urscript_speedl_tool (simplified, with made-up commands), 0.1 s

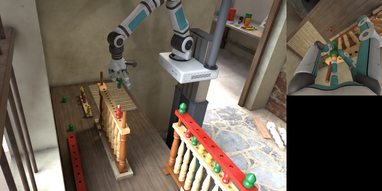R -94 638 1183, 7 99 9, -91 10 -40, 15, tips 0 -14 145, 89 -29 145, 9 12 146, -10 13 146, -89 -29 145. Base. Camera 1004, 4 52 85, 100 -7 0

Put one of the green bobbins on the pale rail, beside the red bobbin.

speedl(in_tool([0.218, 0.067, -0.058, -0.11, 0.01, -0.10]), a=5)
rq_move(254)
set_thumb([0.000, 0.000, 0.000])
set_index([0.000, 0.000, 0.000])
set_middle([0.000, 0.000, 0.000])
set_ring([0.000, 0.000, 0.000])
set_little([0.000, 0.000, 0.000])
set_base([0.000, 0.000, 0.00])
